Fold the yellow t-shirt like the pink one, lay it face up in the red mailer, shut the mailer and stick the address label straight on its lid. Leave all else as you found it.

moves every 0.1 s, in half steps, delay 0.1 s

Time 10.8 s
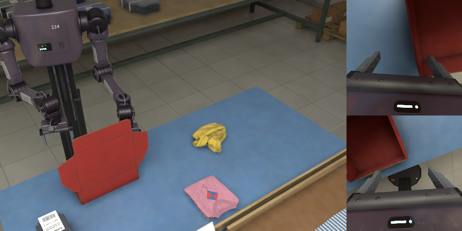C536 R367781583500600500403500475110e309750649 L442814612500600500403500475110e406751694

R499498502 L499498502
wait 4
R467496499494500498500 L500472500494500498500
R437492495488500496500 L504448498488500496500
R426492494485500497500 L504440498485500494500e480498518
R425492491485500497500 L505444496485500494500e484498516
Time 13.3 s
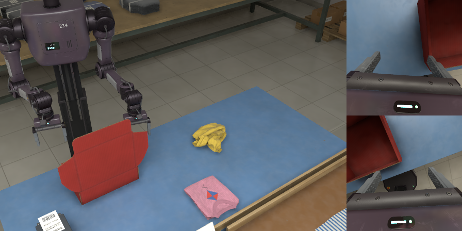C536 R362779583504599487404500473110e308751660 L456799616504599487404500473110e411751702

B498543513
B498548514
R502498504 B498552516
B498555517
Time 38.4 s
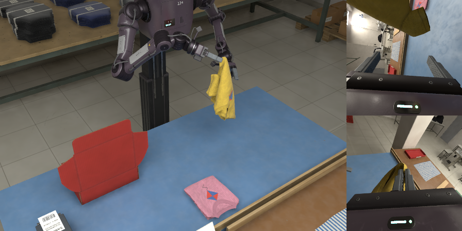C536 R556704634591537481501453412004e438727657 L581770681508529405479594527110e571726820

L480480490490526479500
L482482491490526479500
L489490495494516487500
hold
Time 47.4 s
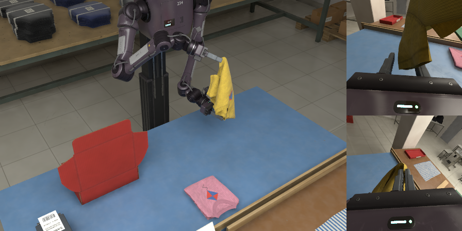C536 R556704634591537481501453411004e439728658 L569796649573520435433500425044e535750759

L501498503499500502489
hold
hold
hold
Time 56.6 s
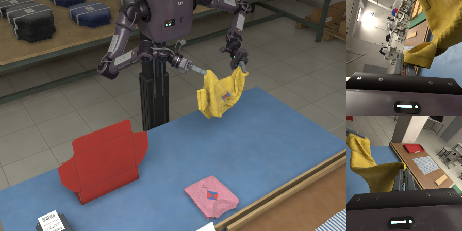C536 R538715624591537481501453412004e420730666 L590735660510522403471594518003e605707799

R485510498502500501500 L497452501504518472500
R485510498505500503500 L496452500499516471500
R483510496508500503500 L495452497499516471500
R483510496508500503500 L493452496498514470500
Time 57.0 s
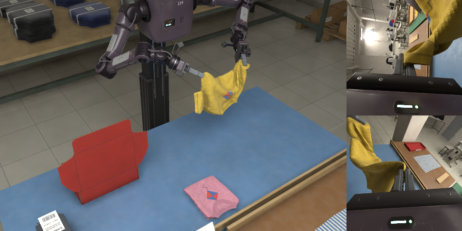C536 R535718623590539482501456410004e417730668 L589725660502523403495597523003e609698800

R484510499505500503500 L492456495498514470500
R484510499505500503500 L492456495499514468500
R487510499506500502500 L490454494499516468500
R487510499506500502500 L485456493498516470500
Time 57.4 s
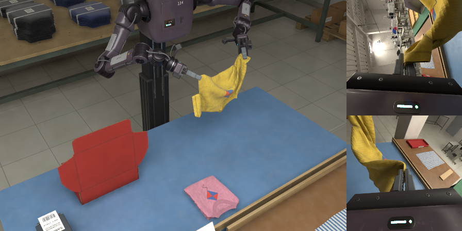C536 R531720622589542484502460408004e415729668 L588715658496522403521596521003e610694800

R485508498507500504500 L486458491499514471500
R484508499507498504500 L485458490499514471500
R487508499506498502500 L482458491498516470500
R487510499506500502500 L480460490498516470500
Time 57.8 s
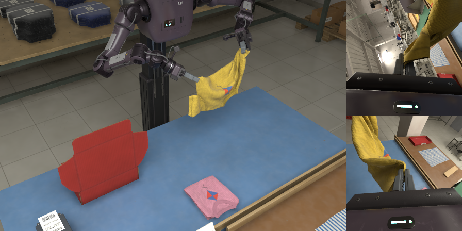C536 R529723622589545487504465406004e414727668 L585706655490523403544588516003e611693797

R486508500506500502500 L481460488498514470500
R486506500505500503500 L481464488498514473500e509504470
R491504499503500502500 L487478494499508483500
R497500501
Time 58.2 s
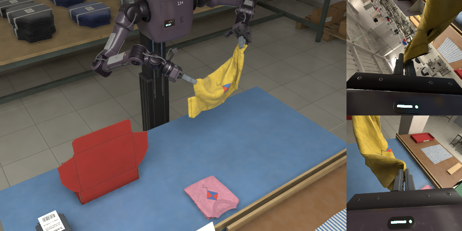C536 R526725621588547489505469405004e413727668 L581698652485524404563577509003e613694792

hold
hold
L500498504
hold
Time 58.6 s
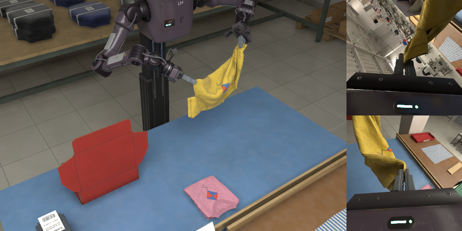C536 R526725621588547489505469405004e413727668 L581698652485524404564576509003e613694791

R500500504
L497498501
hold
hold
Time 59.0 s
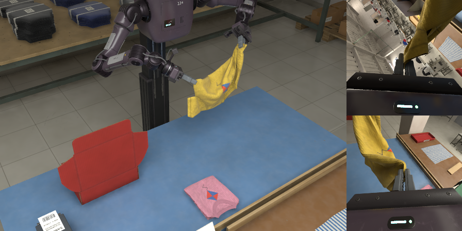C536 R526725621588547489505469405004e413727668 L581698652485524404564576509003e613694791

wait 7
R499498502500500500513
hold
hold
hold
hold
hold
hold
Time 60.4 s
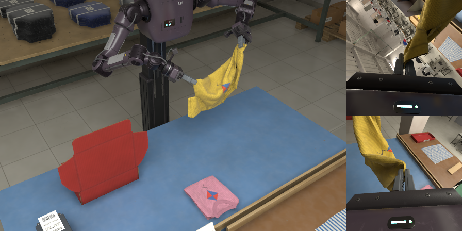C536 R526725621588547489505469405004e413727668 L581698652485524404564576509003e613694791

hold
R498500503500500500517
hold
R499498502
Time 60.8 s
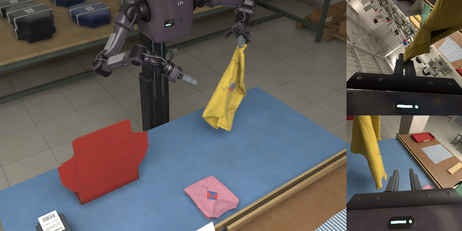C536 R526725621588547489505470405030e413727668 L581698652485524404564576509003e613694791

hold
R499498502500500500516
hold
hold
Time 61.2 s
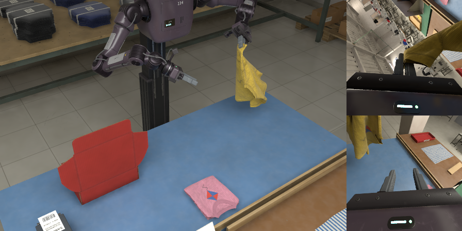C536 R527725621588547489505470405047e413727667 L581698652485524404564576509003e613694791

hold
R496500502501502498504
R493502503505504496500
R490506505506508494504
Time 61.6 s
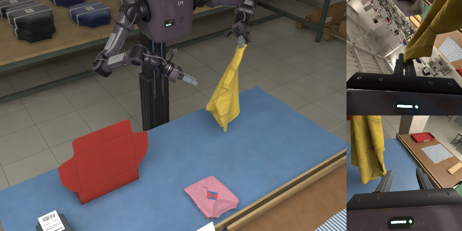C536 R526725621588547489504470405054e413727668 L581698652485524404564576509003e613694791

R484512506506508494500
R479520508507508493504
R473526509507508493500
R469532511507508493504
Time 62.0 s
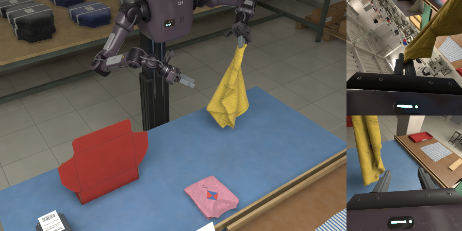C536 R523728622589543486497475403062e410730674 L581698652485524404564576509003e613694791

R466538512507508493500
R461542513507508493504e485518561
R458544514507510493500
R464538512506508494500
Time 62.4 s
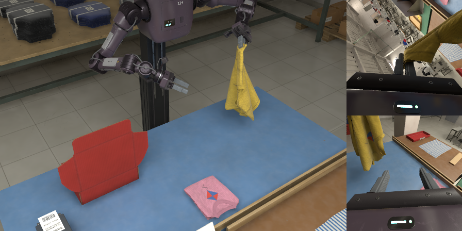C536 R516736624591539483490481402070e405733687 L581698652485524404564576509003e613694791

R480520509
hold
hold
hold
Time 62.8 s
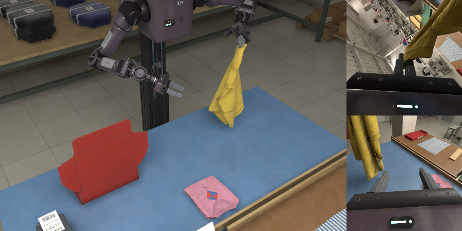C536 R511742626591537481486484402070e403734695 L581698653485524404564576509003e613694791

hold
hold
hold
hold
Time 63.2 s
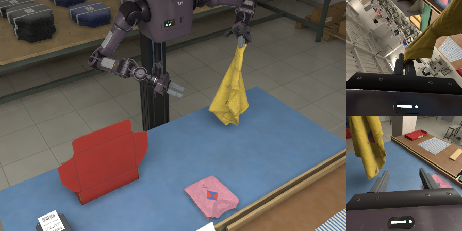C536 R511742625591537481486484402070e403734695 L581698652485524404564576509003e613694791

hold
hold
hold
hold
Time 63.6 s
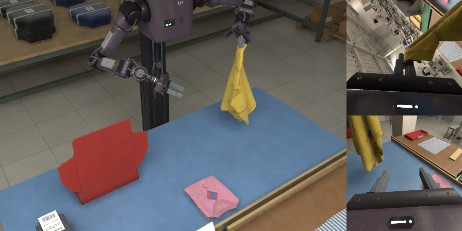C536 R511742625591537481486484402070e403734695 L581698652485524404564576509003e613694791

hold
hold
hold
hold
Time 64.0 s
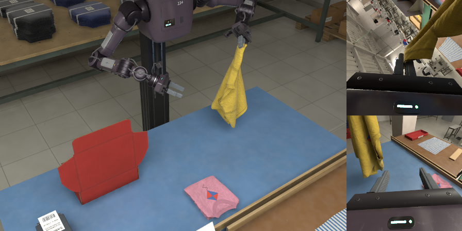C536 R511742625591537481486484402070e403734695 L581698652485524404564576509003e613694791

hold
hold
hold
hold
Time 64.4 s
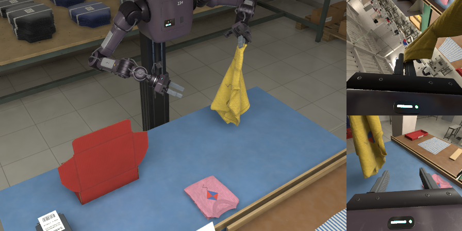C536 R511742625591537481486484402070e403734695 L581698652485524404564576509003e613694791

hold
hold
hold
hold
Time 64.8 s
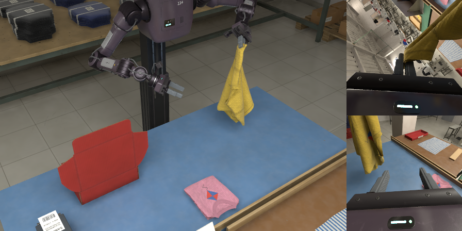C536 R511742625591537481486484402070e403734695 L581698652485524404564576509003e613694791

hold
hold
hold
hold
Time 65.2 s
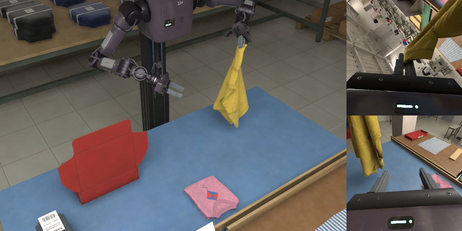C536 R511742625591537481486484402070e403734695 L581698652485524404564576509003e613694791

hold
hold
hold
hold
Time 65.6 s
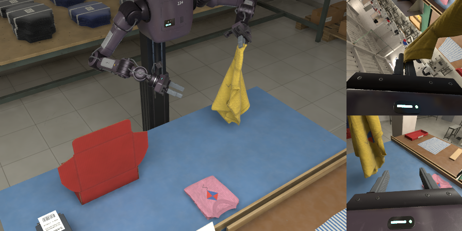C536 R511742625591537481486484402070e403734695 L581698652485524404564576509003e613694791

hold
hold
hold
hold
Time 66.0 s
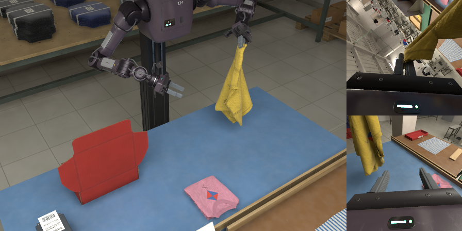C536 R511742625591537481486484402070e403734695 L581698652485524404564576509003e613694791

hold
hold
hold
hold
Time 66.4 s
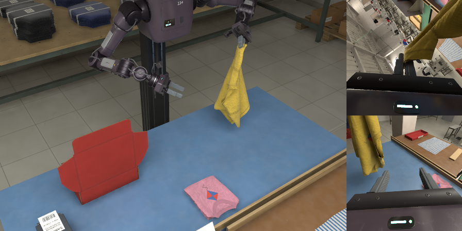C536 R511742625591537481486484402070e403734695 L581698652485524404564576509003e613694791

hold
hold
hold
hold
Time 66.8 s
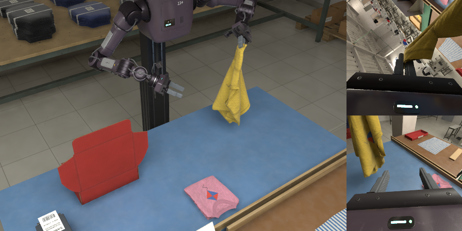C536 R511742625591537481486484402070e403734695 L581698652485524404564576509003e613694791

hold
hold
hold
hold
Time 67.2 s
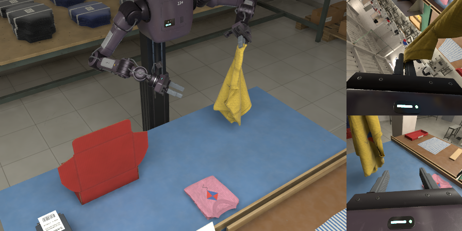C536 R511742625591537481486484402070e403734695 L581698652485524404564576509003e613694791

hold
hold
hold
hold
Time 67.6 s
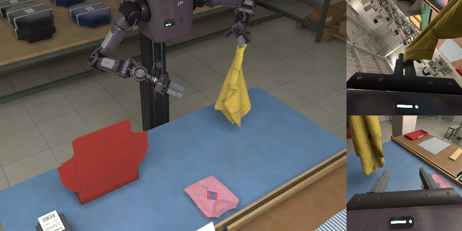C536 R511742625591537481486484402070e403734695 L581698652485524404564576509003e613694791

hold
hold
hold
hold
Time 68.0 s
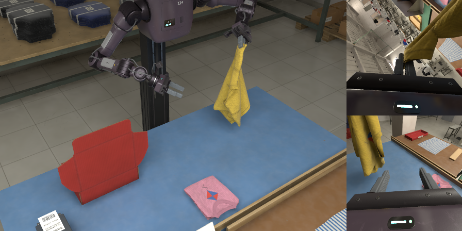C536 R511742625591537481486484402070e403734695 L581698652485524404564576509003e613694791

hold
hold
hold
hold
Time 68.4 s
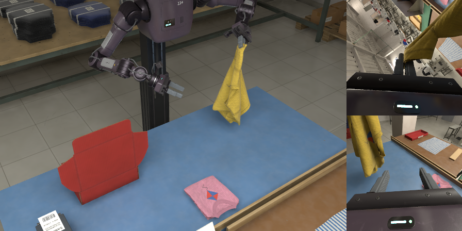C536 R511742625591537481486484402070e403734695 L581698652485524404564576509003e613694791

hold
hold
hold
hold
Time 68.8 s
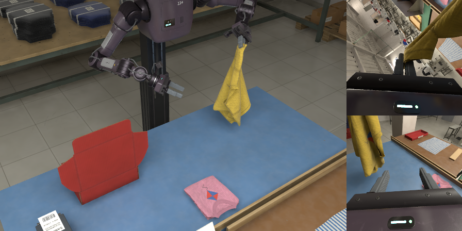C536 R511742625591537481486484402070e403734695 L581698652485524404564576509003e613694791

hold
hold
hold
hold
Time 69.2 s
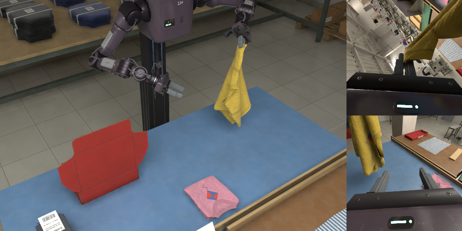C536 R511742625591537481486484402070e403734695 L581698652485524404564576509003e613694791

hold
R515522510501498498500 L498492503
R530544519504494498500 L498486503
R535552523506492499500 L501484503
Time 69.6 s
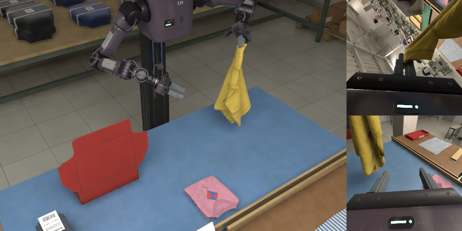C536 R514745627591537483488485402070e404735695 L581697652485524404564576509003e613694791

R537550521504492498500 L501484503
R535552520505492496500 L499484502
R534552521507492497500 L496484502
R534550521506492499500 L498484503
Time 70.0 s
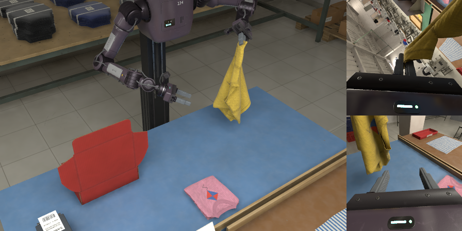C536 R522757631593535490494489401070e408738695 L581694652485524404564576509003e613693790

R534550521504494498500 L498484503
R534550521504494498500 L498484503
R534552521506492499500 L498484503
R534550521507492497500 L499484502
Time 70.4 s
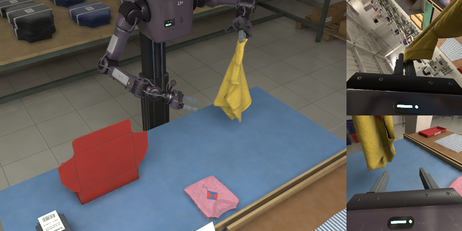C536 R530769635594534497499493400070e414741694 L581691653485524404564576509003e614693789

R534550521505492496500 L497484501
R535552520504492498500 L497484501
R533552519506494499500 L498486503
R532550520506494499500 L498484503
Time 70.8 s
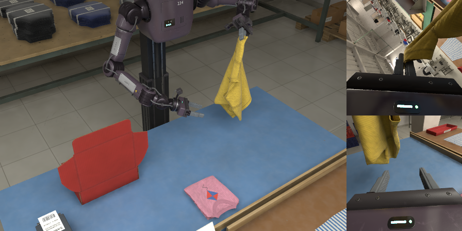C536 R538781639595532504505497400070e421744691 L581688652485524404564576509003e614692788

R529546521504492498500 L498484503
R518528513
R504508505
hold
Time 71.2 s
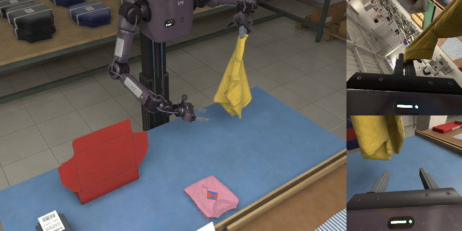C536 R544789642595531509509499400070e428745689 L581686653485524404564576509003e614692788

hold
hold
hold
R498498499 L497498501
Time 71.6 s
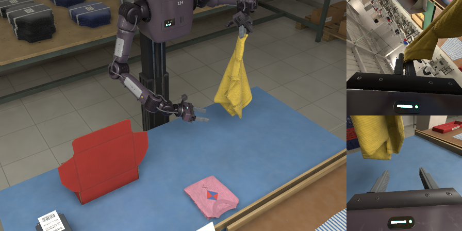C536 R544789643595531508509499400070e428745689 L581686653485524404564576509003e614692788

L496498500
hold
R497498501
hold
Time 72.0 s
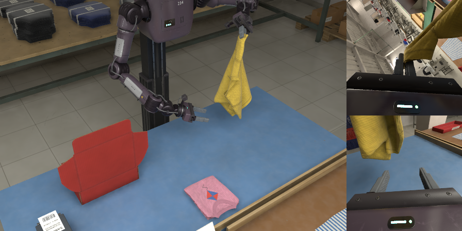C536 R544789642595531508509499400070e428745689 L581686652485524404564576509003e614692787

hold
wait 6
R519508507500498500494
R541516514500494500488
R550518518500492500500
